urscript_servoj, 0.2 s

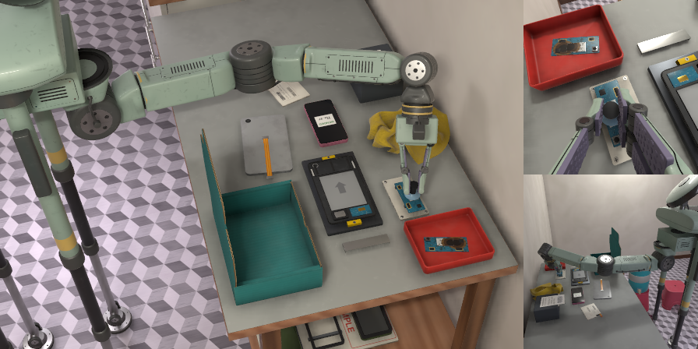R joints -7 91 78 41 65 88 75, 860 -293 47, -18 -54 -82, -94 35 -3, 17. Torso joints 618. Base. Camera 329 -1313 1303, 13 67 -73, 97 -24 -5
servoj([-0.1202, 1.5872, 1.3581, 0.7206, 1.1423, 1.5433, 1.3055])
rq_move(219)
set_torso([0.618])
set_base([0.000, 0.000, 0.0000])

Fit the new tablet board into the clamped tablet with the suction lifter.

servoj([-0.1152, 1.6062, 1.3513, 0.7096, 1.1352, 1.5600, 1.3006])
rq_move(255)
set_base([0.000, 0.000, 0.0001])
